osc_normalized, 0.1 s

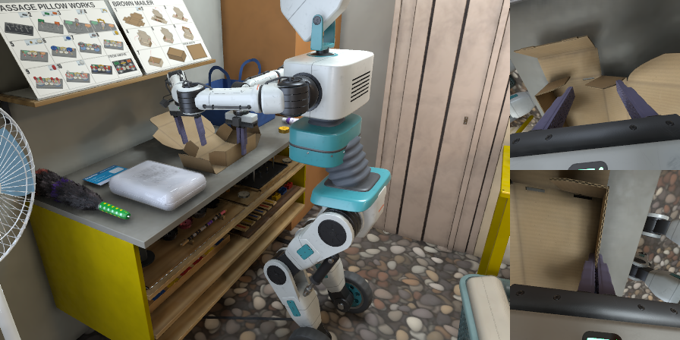R 419 -25 25, 0 0 -100, -100 -6 0, 3. L 558 112 89, -10 -14 -98, 99 2 -11, 87. Base. Camera -456 1198 624, 50 -76 -42, -84 -55 -2

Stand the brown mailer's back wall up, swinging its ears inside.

[0.000, 0.000, 0.000, 0.000, 0.000, 0.000, 1.00, -0.066, -0.003, 0.004, -0.002, -0.003, 0.003, -0.34, 0.000, 0.000, 0.000]
